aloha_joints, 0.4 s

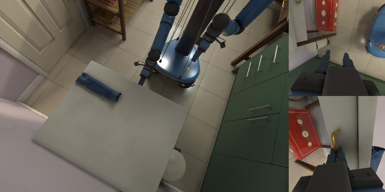R joints -7 11 68 -18 -19 -70, 684 -164 700, 88 1 -48, 48 1 88, 10. L joints -32 -8 134 -10 -106 -67, 390 67 837, 38 -3 -92, -92 8 -38, 40. Torso joints 587. Base. Camera 979 -50 1521, -30 -6 -95, -45 89 8
[-0.558, -0.134, 2.330, -0.182, -1.843, -1.174, 0.43, -0.122, 0.197, 1.186, -0.309, -0.333, -1.224, 0.10, 0.587, 0.000, 0.000, 0.000]

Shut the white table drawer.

[-0.554, -0.131, 2.326, -0.179, -1.842, -1.177, 0.43, -0.121, 0.238, 1.131, -0.318, -0.307, -1.208, 0.00, 0.587, 0.000, 0.000, 0.000]
